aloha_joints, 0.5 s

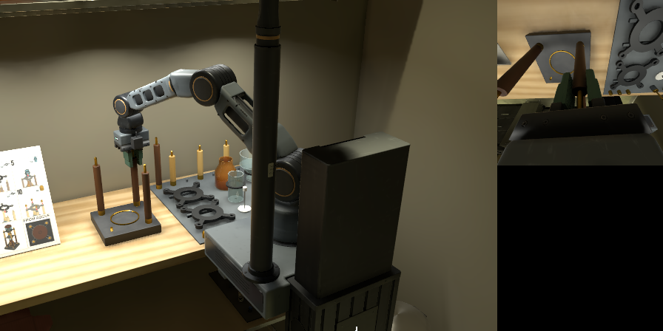R joints -25 46 70 0 64 20, 574 245 195, 0 0 -100, 10 -100 0, 21. Torso joints 588. Base. Camera -929 735 880, 78 -47 -41, -51 -86 2
[-0.445, 0.798, 1.217, -0.001, 1.124, 0.346, 0.23, 0.588, 0.000, 0.000, 0.000]

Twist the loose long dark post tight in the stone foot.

[-0.444, 0.794, 1.225, -0.003, 1.120, 1.431, 0.16, 0.588, 0.000, 0.000, 0.000]
